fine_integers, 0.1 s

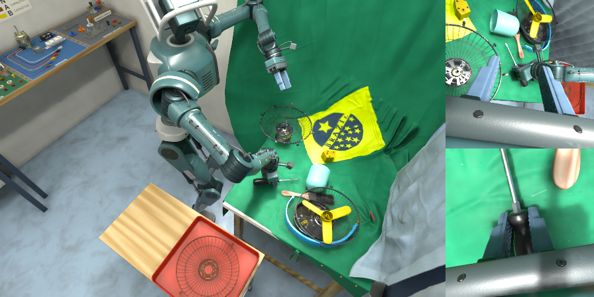R 441 -213 742, 25 4 -97, 18 -98 1, 22. L 439 23 1107, 45 -60 -66, -45 -79 41, 50. Base. Camera 328 -888 1820, -11 61 -78, 99 14 -4
44092,-21271,74205,-30882,-2778,-3951,2249,43939,2328,110658,23997,-4248,8004,5043,0,0,0

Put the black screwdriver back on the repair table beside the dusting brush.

44057,-21176,73808,-30930,-2810,-3831,5049,43943,2337,110660,23995,-4246,8004,5043,-4,2,-3
